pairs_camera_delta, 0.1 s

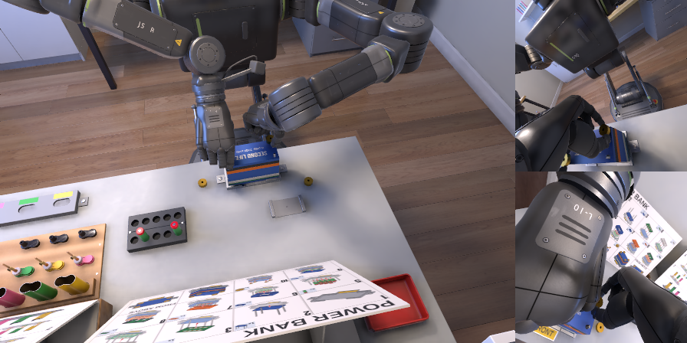R -66 -26 716, 3 58 82, 16 80 -57, 7, tips 16 30 124, 16 62 125, 6 44 74, -10 40 65, -21 39 59. L 30 -78 748, 3 57 82, 49 70 -51, 7, tips 15 -31 124, 15 -63 125, 6 -44 73, -10 -40 65, -22 -39 59. Base. Camera 669, -3 -58 -82

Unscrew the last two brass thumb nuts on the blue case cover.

R: position x=+0 y=+0 z=+0 rotation rx=-0.4 ry=-7.7 rz=-10.8 grip=-7 thumb thumb_x=+1 thumb_y=+18 thumb_z=-6 index index_x=+3 index_y=-17 index_z=-6 middle middle_x=+0 middle_y=+0 middle_z=-3 ring ring_x=+0 ring_y=+0 ring_z=-2 little little_x=+0 little_y=+0 little_z=-2 | L: position x=+0 y=+0 z=+0 rotation rx=-0.6 ry=-7.8 rz=-10.8 grip=-7 thumb thumb_x=+2 thumb_y=-16 thumb_z=-5 index index_x=+2 index_y=+15 index_z=-5 middle middle_x=+0 middle_y=+0 middle_z=-3 ring ring_x=+0 ring_y=+0 ring_z=-3 little little_x=+1 little_y=+0 little_z=-2 | base forward=+0 left=+0 turn_left=+0.0
